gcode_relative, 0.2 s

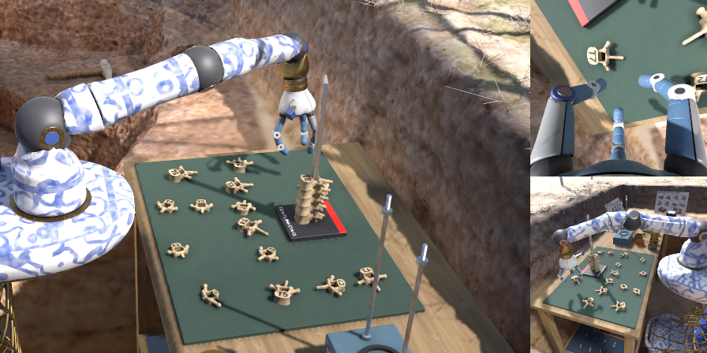R 669 240 104, 12 -19 -98, -53 82 -22, 57, tips 0 -28 147, 35 20 147, -35 21 147. Base. Camera 47 -1475 1110, 25 82 -52, 96 -26 6

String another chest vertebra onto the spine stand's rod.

G91 G1 X20.9 Y-32.9 Z-4.3 A-3.4 B-1.9 C15.7 S57.6
